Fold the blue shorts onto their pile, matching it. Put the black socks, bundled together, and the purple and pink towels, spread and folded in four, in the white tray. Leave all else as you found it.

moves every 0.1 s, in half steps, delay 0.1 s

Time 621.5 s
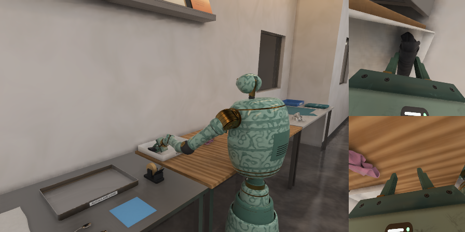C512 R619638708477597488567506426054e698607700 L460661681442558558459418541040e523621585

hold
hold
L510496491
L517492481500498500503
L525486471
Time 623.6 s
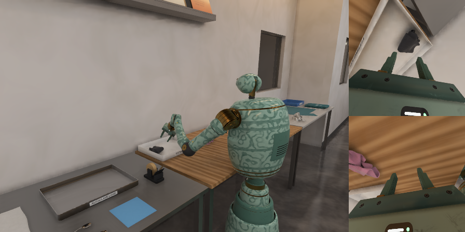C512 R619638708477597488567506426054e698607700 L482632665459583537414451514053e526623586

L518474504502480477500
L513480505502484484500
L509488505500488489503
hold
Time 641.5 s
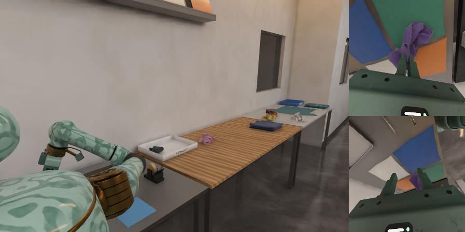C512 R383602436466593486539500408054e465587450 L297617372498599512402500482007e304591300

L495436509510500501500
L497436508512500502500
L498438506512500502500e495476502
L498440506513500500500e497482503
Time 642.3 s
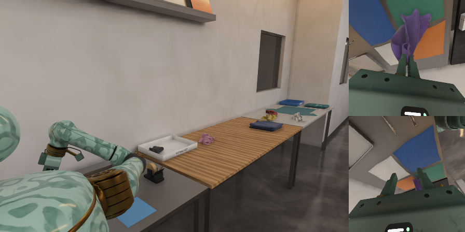C512 R383602436466593486539500408054e464587450 L295590375495594533401501484007e302581299

L511448512525506502500
L512450513525506500500e502514505
L516452514527506501500
L519454513525506502500
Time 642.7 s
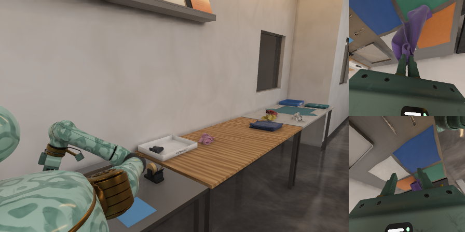C512 R383602436466593486539500408054e464587450 L298579378496586551401502489007e303584299

L521454514525506502500
L523454514525508502500
L524454515527506503500
L524458515527506501500e510524520
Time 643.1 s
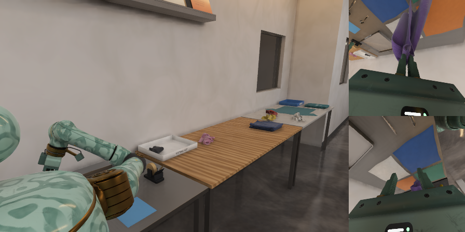C512 R383602436466593486539500408054e464587450 L302569381497575566400501494007e303586301

L527460514525508500500e512526526
L527462514525506502500e512520521
L524470511520504503500e507516515
L517480506513504500500e506512513
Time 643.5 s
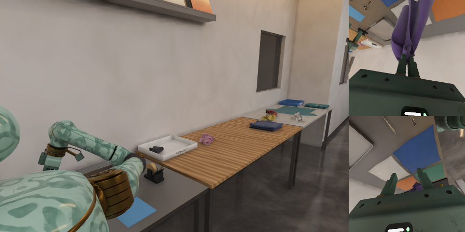C512 R383602436466593486539500408054e464587450 L308561384499561579400500498007e306590306

L508490503506502500500e504508508
Le502504501
hold
hold
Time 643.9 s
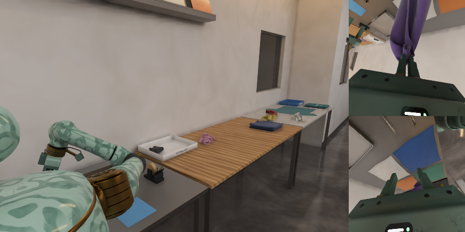C512 R383602436466593486539500408054e465587450 L309559385500558582400500500007e306591307

hold
hold
hold
hold
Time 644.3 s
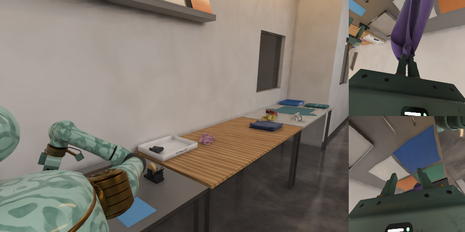C512 R383602436466593486539500408054e465587450 L309559385500558582400500500007e306591307

hold
hold
hold
hold
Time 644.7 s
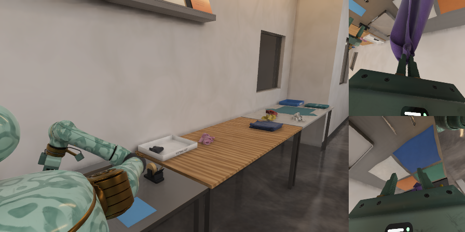C512 R383602436466593486539500408054e465587450 L309559385500558582400500500007e306591307

hold
hold
hold
hold
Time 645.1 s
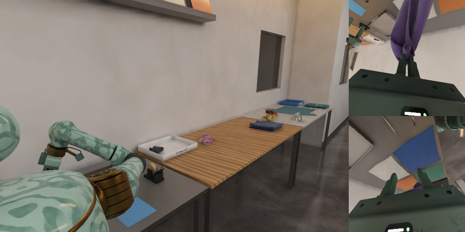C512 R383602436466593486539500408054e465587450 L309559385500558582400500500007e306591307

hold
hold
hold
hold
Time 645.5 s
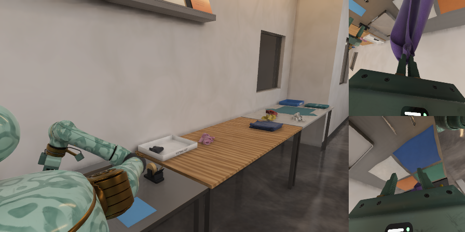C512 R383602436466593486539500408054e465587450 L309559385500558582400500500007e306591307

hold
hold
hold
hold
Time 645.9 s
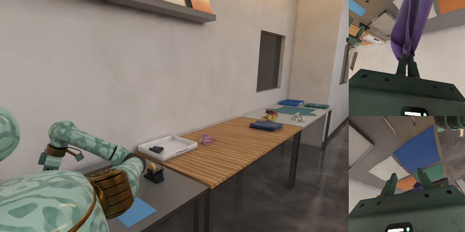C512 R383602436466593486539500408054e465587450 L309559385500558582400500500007e306591307

hold
hold
hold
hold
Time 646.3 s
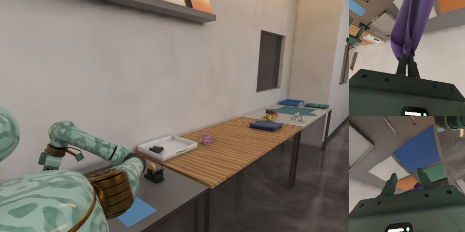C512 R383602436466593486539500408054e465587450 L309559385500558582400500500007e306591307

hold
hold
hold
hold
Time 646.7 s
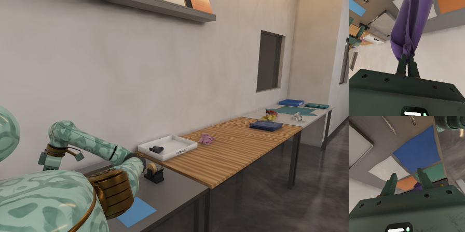C512 R383602436466593486539500408054e465587450 L309559385500558582400500500007e306591307

hold
hold
hold
hold
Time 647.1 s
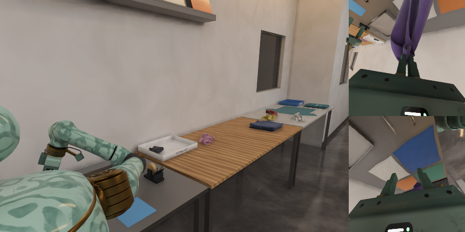C512 R383602436466593486539500408054e465587450 L309559385500558582400500500007e306591307

hold
hold
hold
hold
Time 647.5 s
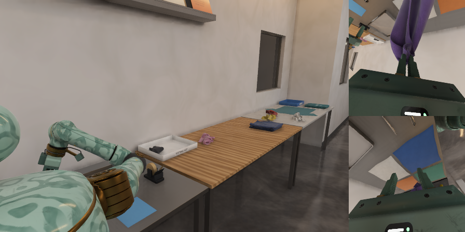C512 R383602436466593486539500408054e465587450 L309559385500558582400500500007e306591307

hold
hold
hold
hold
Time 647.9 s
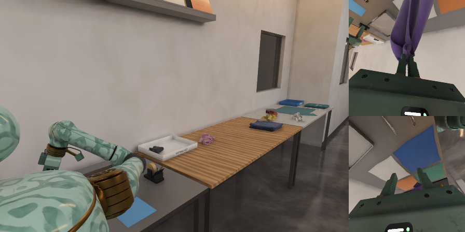C512 R383602436466593486539500408054e465587450 L309559385500558582400500500007e306591307

hold
hold
hold
hold
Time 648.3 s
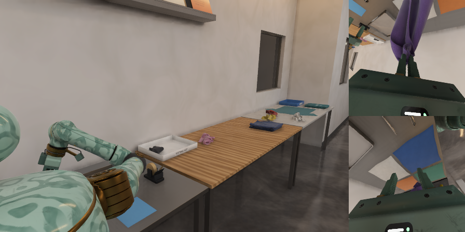C512 R383602436466593486539500408054e465587450 L309559385500558582400500500007e306591307

hold
hold
hold
hold
R502494494498500506503 L508490501503502499500
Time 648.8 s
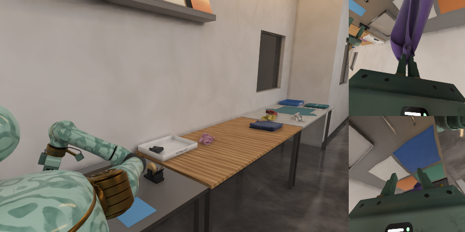C512 R383602436466593486539500408054e465587450 L309559385500558582400500500007e306591307

R501488490494500511500 L515482501504504499500
R502482484492498516500 L522474499506506500500
R501478479490498522500 L528466499509506499500
R501476479489498524500 L530464500509506499500
